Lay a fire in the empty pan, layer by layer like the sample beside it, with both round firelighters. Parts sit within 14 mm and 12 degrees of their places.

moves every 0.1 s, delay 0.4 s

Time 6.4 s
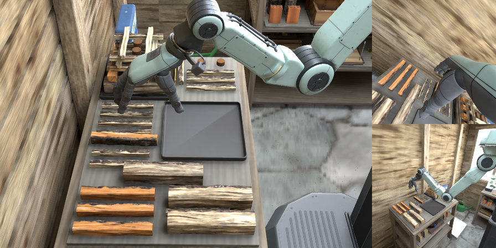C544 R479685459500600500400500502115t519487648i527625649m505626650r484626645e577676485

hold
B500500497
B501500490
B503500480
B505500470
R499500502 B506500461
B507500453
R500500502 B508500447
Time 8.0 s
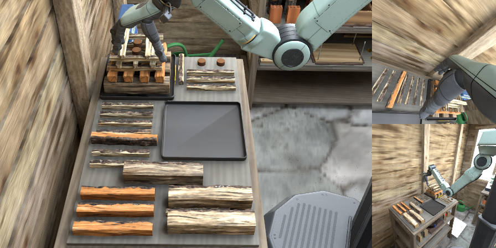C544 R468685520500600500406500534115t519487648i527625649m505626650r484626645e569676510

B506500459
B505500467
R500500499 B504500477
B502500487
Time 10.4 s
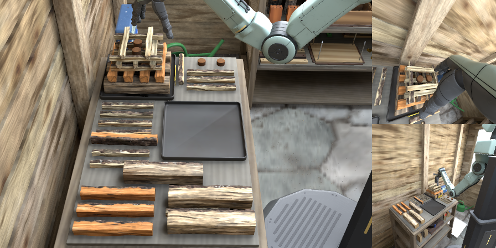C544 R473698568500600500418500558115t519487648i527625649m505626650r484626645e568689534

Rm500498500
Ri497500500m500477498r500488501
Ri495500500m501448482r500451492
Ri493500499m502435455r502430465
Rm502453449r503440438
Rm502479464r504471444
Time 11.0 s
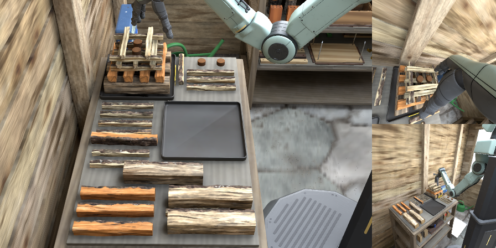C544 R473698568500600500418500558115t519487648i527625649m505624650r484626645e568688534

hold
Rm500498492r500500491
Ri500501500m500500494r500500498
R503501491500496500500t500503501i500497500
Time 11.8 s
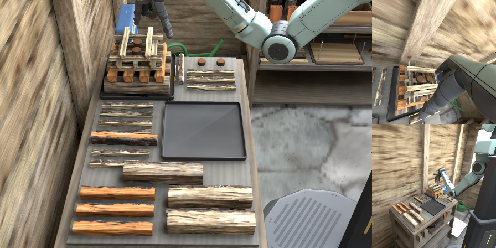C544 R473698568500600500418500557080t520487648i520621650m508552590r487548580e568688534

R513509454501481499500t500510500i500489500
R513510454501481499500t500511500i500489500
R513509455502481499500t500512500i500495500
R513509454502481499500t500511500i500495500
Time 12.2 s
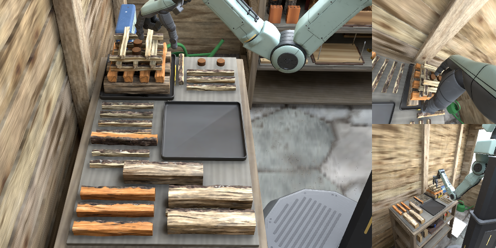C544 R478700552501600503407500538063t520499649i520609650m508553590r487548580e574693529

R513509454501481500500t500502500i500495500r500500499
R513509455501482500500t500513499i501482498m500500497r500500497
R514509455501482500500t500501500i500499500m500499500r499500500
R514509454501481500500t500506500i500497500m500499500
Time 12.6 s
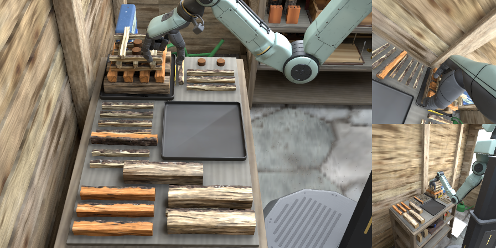C544 R484704532501600507400500510044t520512649i520598650m508553590r487548580e582697523

R513509454501481500500t500496500i499508501m500500502r500500501
R513509454502481500500
R514510455502481500500
R514510455501481501500
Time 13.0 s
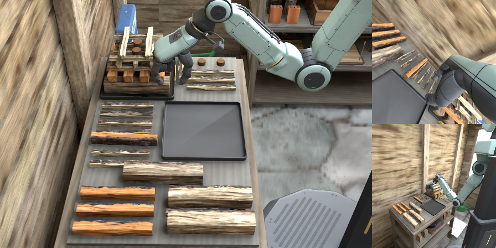C544 R490708512498599510402500482031t520520649i520589650m508552589r486548579e589700518

R513509455501482501500
R513509455501482501500
R514510455501481501500
R514511455500481501500
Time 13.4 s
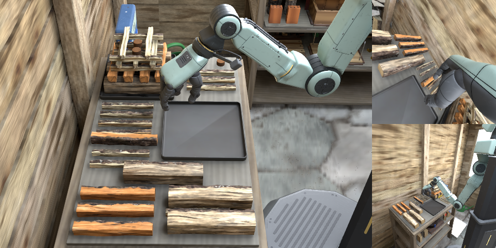C544 R496713492494599513411500454037t520517648i520594650m508552590r487548579e595702514

R513510455500482501500
R513510455501482501500
R514510456501481502500
R514510455500481502500
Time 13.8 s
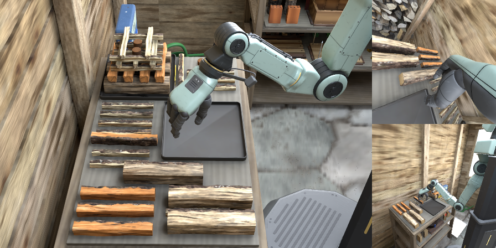C544 R502717472489599513428501431037t520517648i520594650m508552590r487548579e598703511

R513511456500481502500
R513511456500481502500
R513512456500482502500
R513512456499482502500
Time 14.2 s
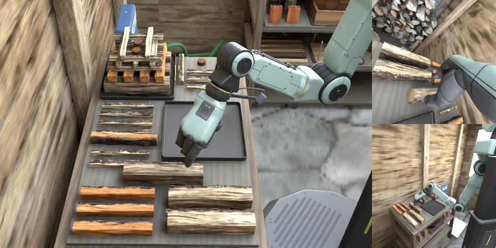C544 R509721452483598511450501413037t520517648i520594650m508552590r487548579e599703507

R513513457499481502500
R511514462500483501500
R509515469500486501500
R505511480499491501500
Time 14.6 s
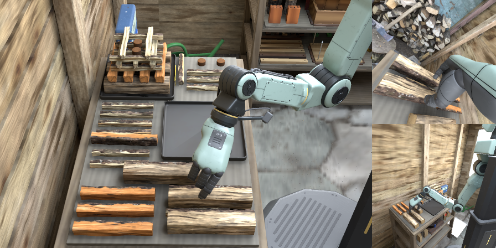C544 R514727433477597506476501403037t520517648i520594650m508552590r487548579e598702502

hold
R500499500499499500500
hold
hold
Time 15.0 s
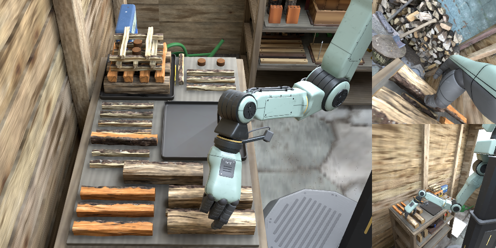C544 R519733417474597501500501400037t520517648i520595650m508552590r487548579e595700497

R498502503
R495503508500501500500
R495510509
R497518505
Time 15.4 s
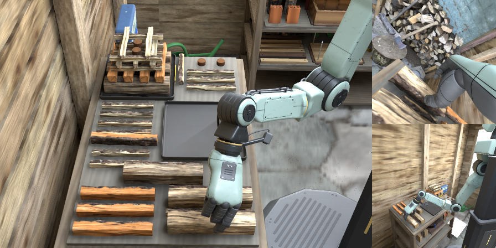C544 R520733416474597500502500400037t520517648i520595650m508552590r487548579e595700496

R499521502
R500518500t500501500i500499500
R501512500t500505500i500496500
R501505500t500506500i500495500
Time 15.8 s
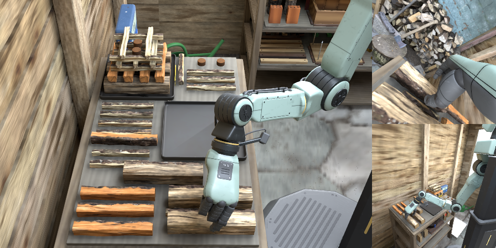C544 R518736419474597500501500400037t520517648i520595650m508552590r487548579e595700497

R500501500t499500500i500495500
Rt500498500i500494500
Ri500494500
R500500500i500494500
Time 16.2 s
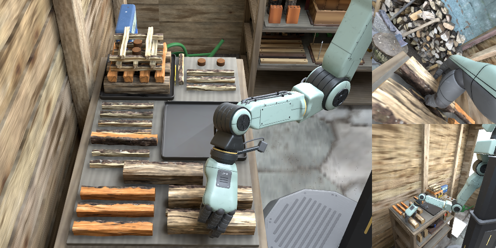C544 R518743419474597500501500400034t520519649i520592650m508552590r487548579e596701498

Rt500502500i500498499
Rt501509499i501492498m500500498r500500499
Rt501518498i502484496m500499496r500500497
Rt502526495i504475493r500500496
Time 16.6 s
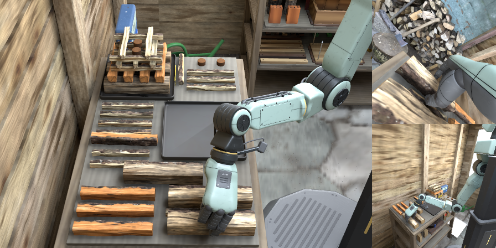C544 R518743419474597500501500400032t519518649i520587650m508552590r487548579e596701498

Rm500500496
Rt502526495i504475493m500500496r500500497
Ri503475493m500500496r500500497
R500491500m500500496r500500497
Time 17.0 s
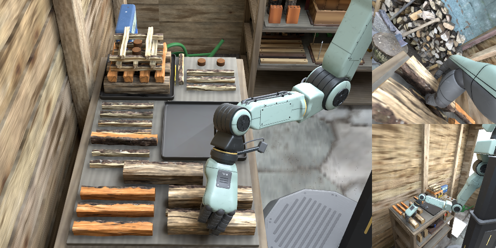C544 R518743419474597500501500400028t520521648i520584650m508552587r487548578e596701498

R500477500m500500496r500501497
R500465506m500500496r500501497
R500459516
R500464528m500501497r500501497
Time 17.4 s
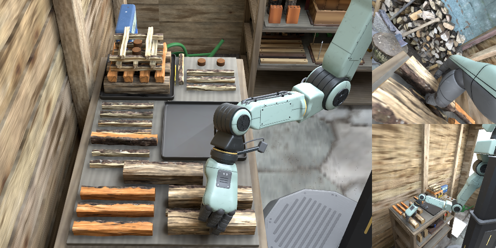C544 R518743419474597500501500400027t520521649i520584650m508552582r487548573e597701498

R499474540
R499484549
R499489551m500501499r500502499
R499493552
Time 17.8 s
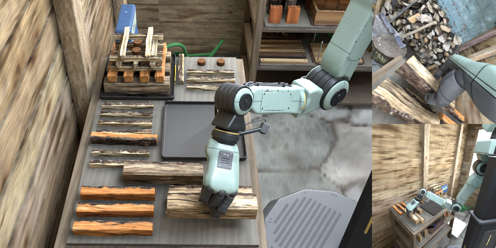C544 R518728423474596500501500400027t520521649i520584650m508552578r487549570e595700498

R499495552
R499497552
R499499552
R499501553
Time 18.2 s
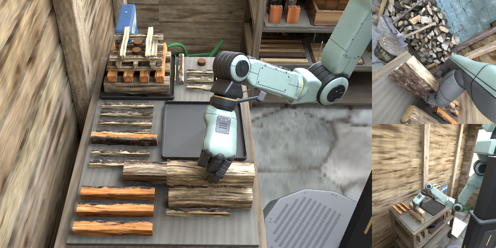C544 R517721444474597499501499400028t520521649i520584650m508553576r487551568e597702505

R499502553
R499503552501501500500
R499505551
R499507552
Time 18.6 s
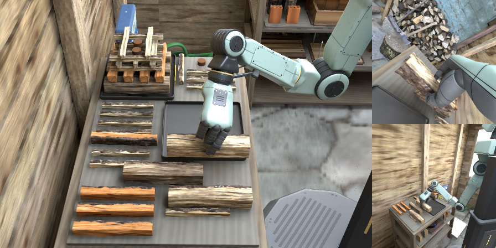C544 R516720467474597499501499400028t520521649i520584650m508554576r487552568e600703512

R499508552
R499510551
R499513551
R499517549
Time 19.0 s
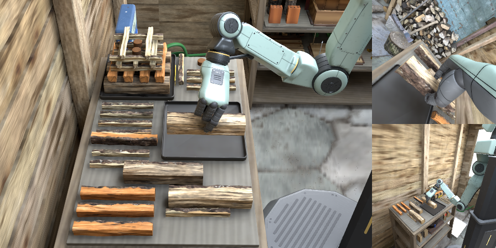C544 R515722489474596499500499400028t520521649i520584650m508554576r487552568e602704518

R499520547
R500523538
R500525525t501526494
R500518512
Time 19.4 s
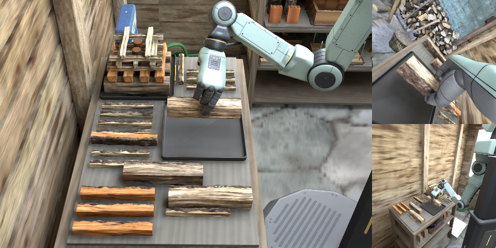C544 R514727511474596499500499400028t520521649i520584650m508554576r487552568e601704523

R500507504
hold
hold
R501505500
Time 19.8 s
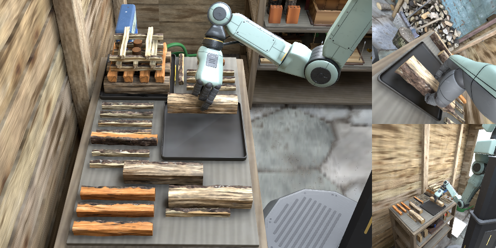C544 R514737526474597499500499400028t520521649i520584650m508554576r487552568e601703527

R501511500500499500500
R500510499
R500506499t501519496i503481495
R500502500t500507499i501493499
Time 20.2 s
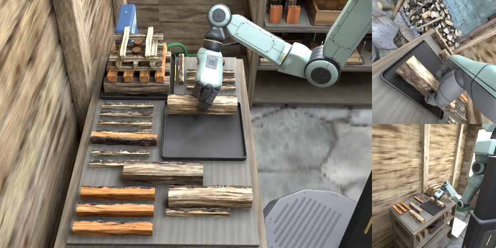C544 R514738526474597500500500400028t520521649i520584650m508554576r487552568e601703527

R500501500t500499500i500501500
hold
Rt501500500i500501500
R500501500t500499500
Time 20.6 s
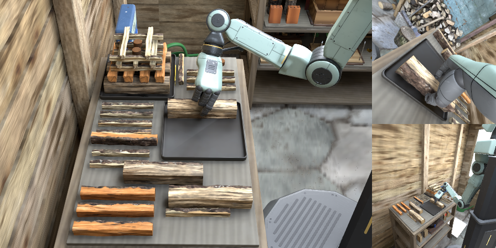C544 R514742526474597500501500400028t519521648i520584650m508554576r487552568e602704526

Rt500497500i500502500
Rt500496500i500507500m500499504r500498503
Rt500498500m500499507r500499506
R500498500t500501500m500501508r500499506
R500487499t500503500i500501500m500500507r500499507
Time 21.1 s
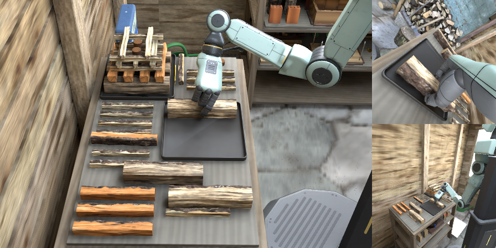C544 R514743526474597500501500400032t519519649i520587650m508554576r487552568e602704526

R498474497t500501500i500502500m500500506r500499506
R493468484t500497500i500504500m500499505r500498505
R487469470
R482477459
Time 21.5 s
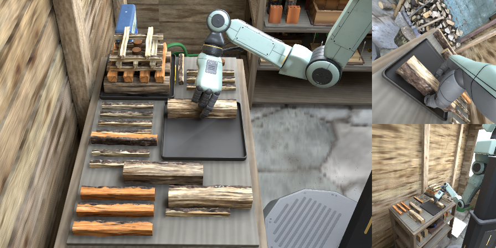C544 R514742526474597500501500400037t519516649i520593650m508553582r487551573e602704526

R479485454m500500501
R479491452
R479495452
R479499452499499500500
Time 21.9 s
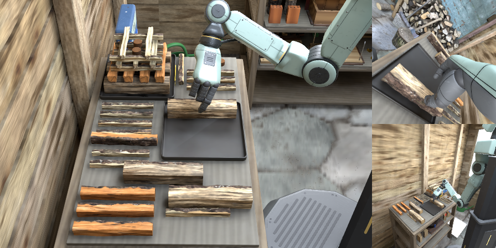C544 R511730519474597500501500400039t519516649i520596650m508552589r487548579e598703526

R479501452
R479503452
R479505452
R479508452
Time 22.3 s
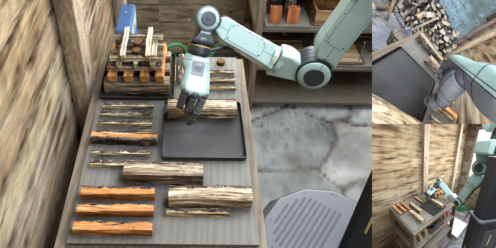C544 R502725498475597501501501400041t519515649i520597650m508552590r487548579e591701521

R480511454
R484514463
R488515474
R494511487
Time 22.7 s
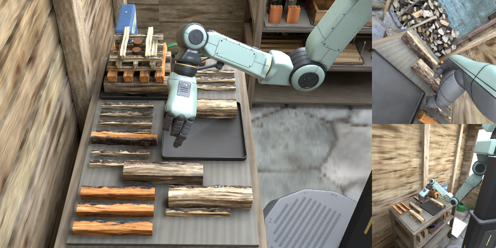C544 R493726477475597500502501400041t519515649i520597650m508552590r487548579e583698514

R498504497
hold
hold
hold
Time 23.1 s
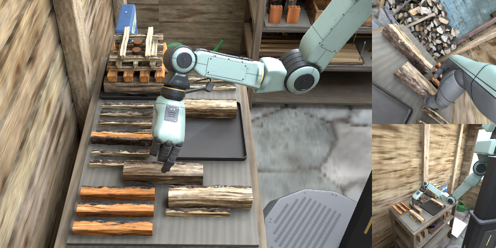C544 R486732460475597500502501400041t519515649i520597650m508552590r487548579e577694508

hold
R499512500
R499523500500501500500
R500523500
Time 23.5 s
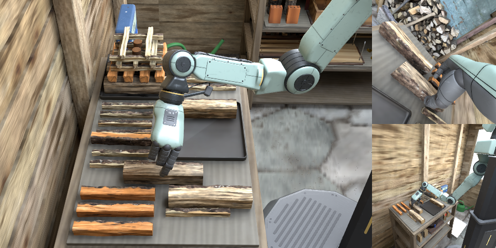C544 R486733459475597499502500400041t519515649i520597650m508552590r487548579e577694508

R500515500500501501500t500502500i500498500
R500508500t500505500i500495500
R501504500t500505500
Rt500505500i500495500
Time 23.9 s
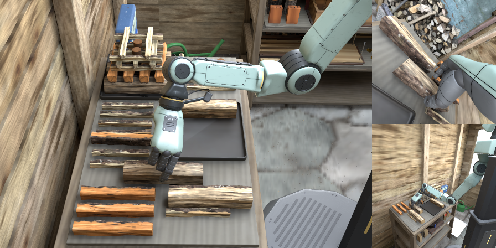C544 R486739459475597500501500400041t519515649i520597650m508552590r487548579e578695508

Rt500504500i500495500
Ri500495500
Rt500498500i500495500
Ri500495500
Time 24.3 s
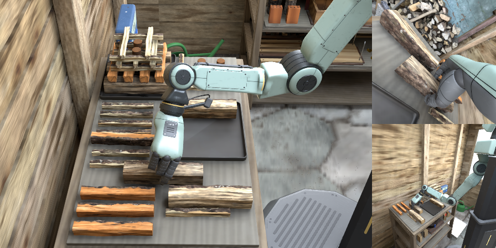C544 R486743459474597500501500400035t519519649i520593650m508552590r487548579e579695508

Rt501500500i499500500
R500500500t501511499i501492499m500500498r500500499
Rt501521497i502483496m500499496r500500496
Rt502527494i504475493
Rm500500496r500500496
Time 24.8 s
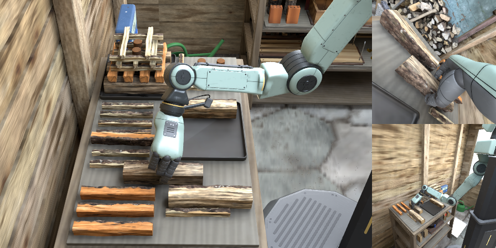C544 R486743459474597500501500400032t519519649i520587650m508552590r487548579e579695508

R500498500t502526494i504475493m500500496r500500497
R501487501m500500496r500500497
R503475505m500500496r500501497
R511472519m500500496r500501497
